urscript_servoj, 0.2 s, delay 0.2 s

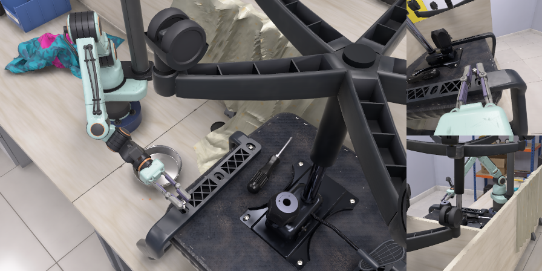R joints -11 33 -2 112 -46 -33 144, 478 242 1045, 67 72 -16, 73 -68 0, 11. Camera 910 288 1828, -61 1 -79, 1 100 0
servoj([-0.1943, 0.5741, -0.0365, 1.9467, -0.8096, -0.5778, 2.5191])
rq_move(224)

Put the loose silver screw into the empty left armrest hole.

servoj([-0.1852, 0.6181, -0.0329, 1.9529, -0.8391, -0.6079, 2.4702])
rq_move(255)
